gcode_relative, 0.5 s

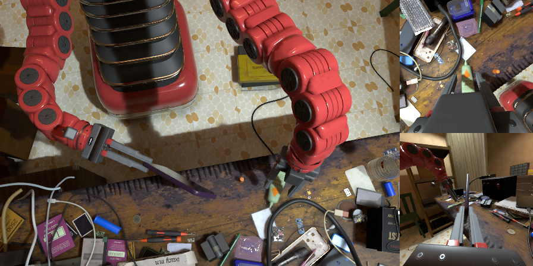R 635 25 97, 56 83 0, 81 -54 -23, 9. L 737 318 50, 30 -18 -94, -51 -86 1, 46. Camera 782 123 888, -24 4 -97, 18 98 0

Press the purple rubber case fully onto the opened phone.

T1 G91 G1 X-0.5 Y0.0 Z0.5 A-41.3 B-44.8 C17.3 S0.2
T2 G91 G1 X1.6 Y-1.0 Z-3.3 A0.1 B0.1 C-0.2 S45.8
